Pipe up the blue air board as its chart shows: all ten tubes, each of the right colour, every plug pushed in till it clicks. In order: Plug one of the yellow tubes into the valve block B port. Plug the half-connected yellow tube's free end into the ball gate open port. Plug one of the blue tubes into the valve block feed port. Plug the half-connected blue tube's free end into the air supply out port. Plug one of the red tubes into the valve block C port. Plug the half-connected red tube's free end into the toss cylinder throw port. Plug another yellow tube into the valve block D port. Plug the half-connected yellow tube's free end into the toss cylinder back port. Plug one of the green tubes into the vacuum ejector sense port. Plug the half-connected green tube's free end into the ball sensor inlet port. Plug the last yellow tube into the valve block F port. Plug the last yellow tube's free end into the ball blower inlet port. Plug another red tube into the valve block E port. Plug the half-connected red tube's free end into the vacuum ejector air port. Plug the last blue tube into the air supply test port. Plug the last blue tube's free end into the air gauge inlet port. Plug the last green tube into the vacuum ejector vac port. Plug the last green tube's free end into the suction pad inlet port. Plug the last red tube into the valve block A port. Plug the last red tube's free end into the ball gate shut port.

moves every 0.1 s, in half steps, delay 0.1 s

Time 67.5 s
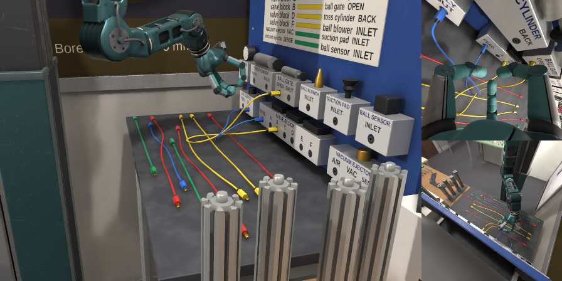C520 R523557520567573490522467408021t500481637i516509636m484509636e443518460

R521470398502532504500
R521478398502532504500
R519490395499534506500
R519500393499534506500
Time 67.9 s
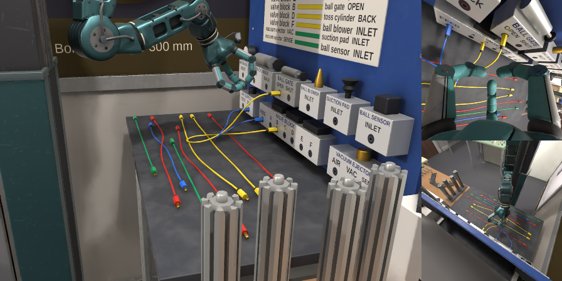C520 R526551498560576477502470405021t500481637i516509636m484509636e437517460

R521514396502534504500
R521526398502534502500
R518538401500532502500
R518546403500532504500
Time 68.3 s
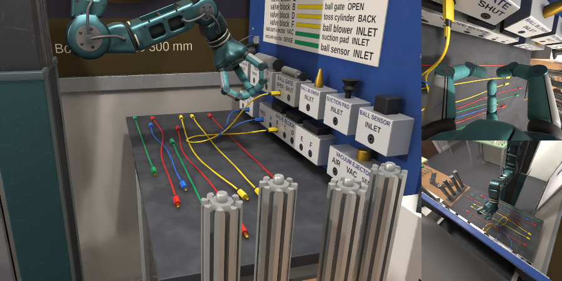C520 R530555476550579465480471406021t500481637i516509636m484509636e434517464

R520554408500532502500
R521560412500532502500
R521566414500530502500
R521566418500530502500
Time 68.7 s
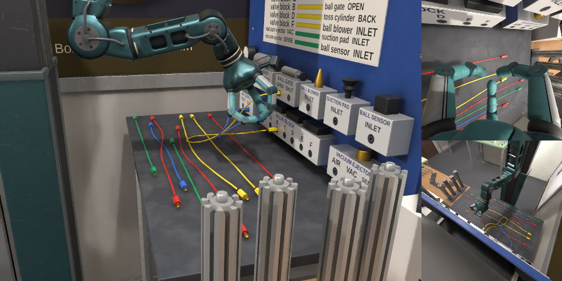C520 R533566457539580455460471413021t500481637i516509636m484509636e439518468

R518564427500528502500
R517558437500524502500
R513550451500520500500
R512538465502516500500
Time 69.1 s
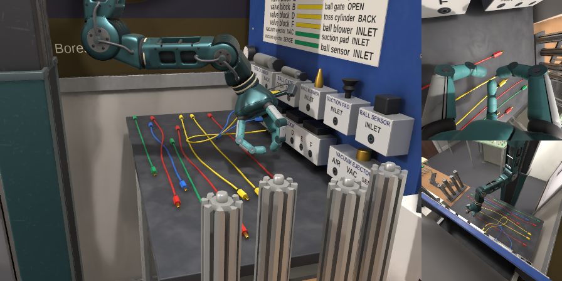C520 R537579442528581449444470422021t500481637i516509636m484509636e446518468

R506522483502510500500
R503506494500504500500
R500500500
hold
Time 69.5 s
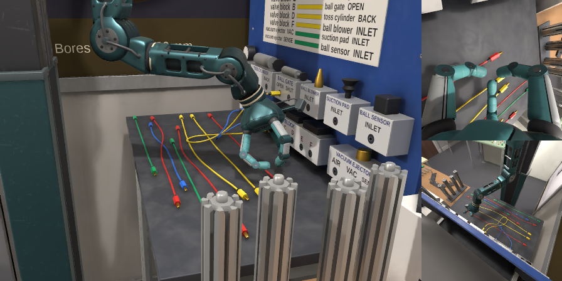C520 R537583438525581448440471426021t500481637i516509636m484509636e449518468

hold
hold
R506512483504500500500
R513526467506500499500
R523536468508500503500
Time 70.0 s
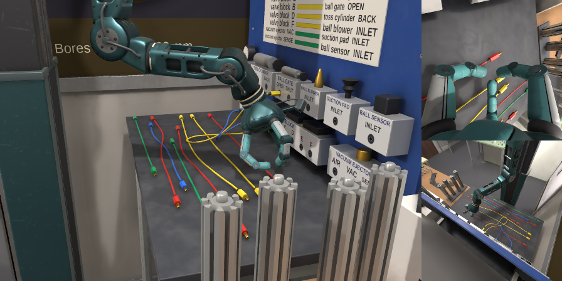C520 R538585436525582449440472425021t500481637i516509636m484509636e451518467

R528538483508500505500
R523534492504500504500
R508530499t500503500i498499500m502499500
R500518502t500505500i496498500m504498500
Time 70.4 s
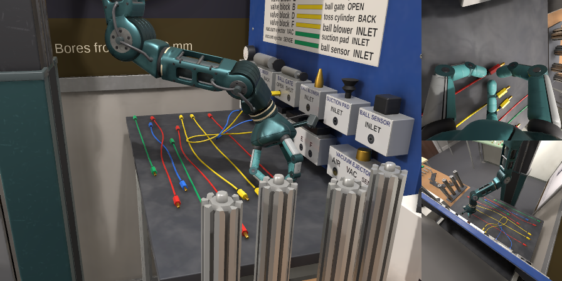C520 R543592433523585452440473424021t500481637i516509636m484509636e459518465

R496512502t500505500
Rt500504500i496498500m503498501
R500512500t500504500i496497500m503498501
Rt500504500i496498500m503498501
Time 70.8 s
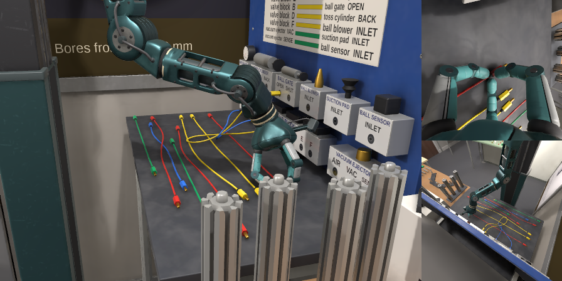C520 R543593433523585452440473424011t500487636i512507636m488507636e460518465

Rt500504500i500500501m503498501
Rt500501499i497499499m502499499
Rt500503497i495497497m504497497
R500506500i494497497
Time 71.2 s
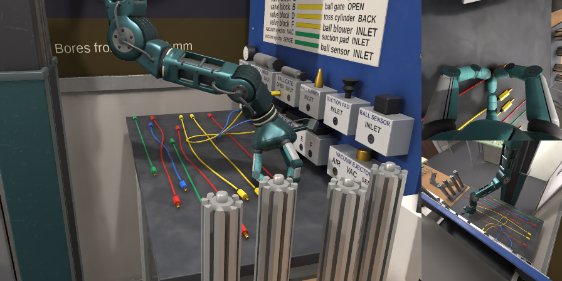C520 R543593433523585452440473424007t500489636i511507636m490506635e460518465

R500496500
R500484500m505497498
R500468500t500504497i496498498m505497497
R498452502t500505497i497498498m506497496
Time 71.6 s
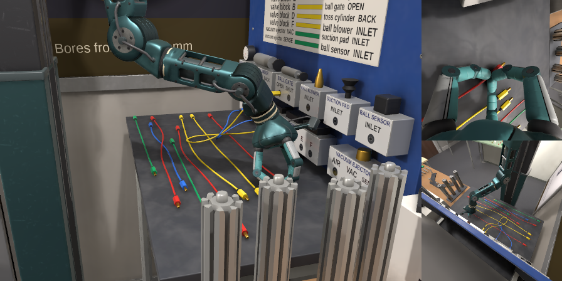C520 R543590433523585452440473424003t500489636i507504634m490506636e458518465

R498446502t500505497i497498498m506496495
R500464500t500505497i497498498m507496495
Rt500506497i496498498m508495495
Rt500507496i495497497m509495494
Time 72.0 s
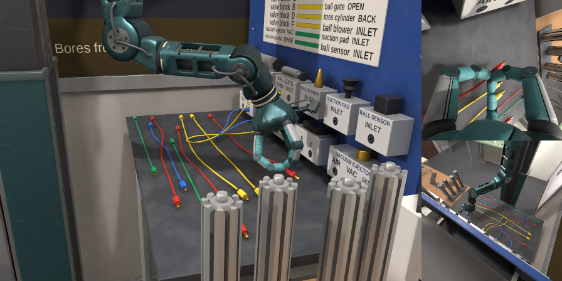C520 R543582433523585452440473424002t500490636i506503633m490506636e456518466

hold
Rt500508495i494496496m511494492
Rt500509494i493496495m511493491
R500496502500498500500i492496494m512493490
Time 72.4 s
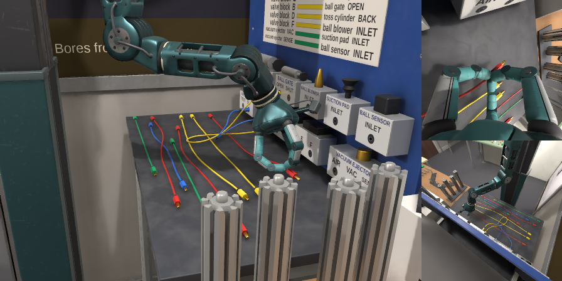C520 R543583433523585452440473424001t500490636i505503634m491505637e456518466

R498486504500490500500t500510493i492495493m513493489
R495476512498480500500i491495493m513492489
R490472523498472498500t500511492i491495492m514492488
R486472537498468498500i490494492m515492488
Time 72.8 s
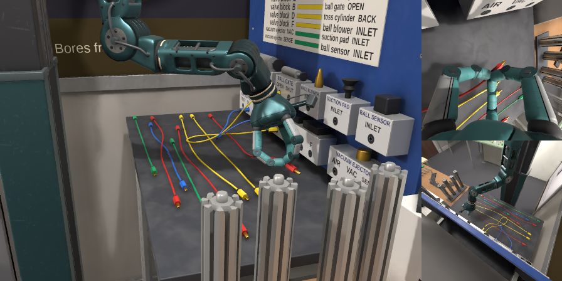C520 R542578435530584455450473417001t500490636i505503634m491505637e453518467

R483474548498466498500
R484474559498464498500t500513491i489494490m516491486
R483476565498462498500t500513490i488493489m517490485
R485474567498464496500t500514490
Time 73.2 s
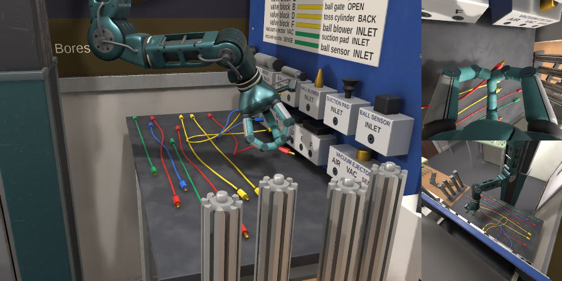C520 R539573447542583463473472408001t500490637i505503634m491505637e446518469

R487470567500464496500t500514489i487492488m518490484
R489466565500464498500t500515489m518489483
R493466564500462498500t500515488i486492487m519489482
R496468562500462496500t500516488
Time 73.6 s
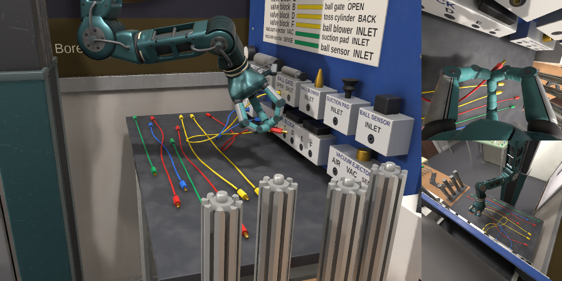C520 R537566462553581475498472404001t500490637i505503634m491505637e441518469

R496472560500464496500i485491486m520488481
R496480558498464496500t500517487i484491485m521488480
R494492554498464496500t500515489i486492488m518489483
R493508550500464496500i487492488
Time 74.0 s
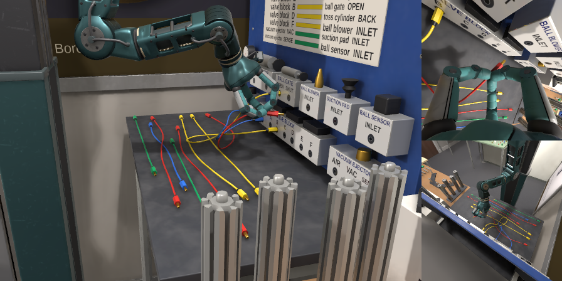C520 R536562474560579489522471407000t500490637i505503634m491505637e440518468

R489526543501464494500m518490483
R488544539499462494500
R488562535499464494500
R493570529501466494500t500516488i485491486m520489482
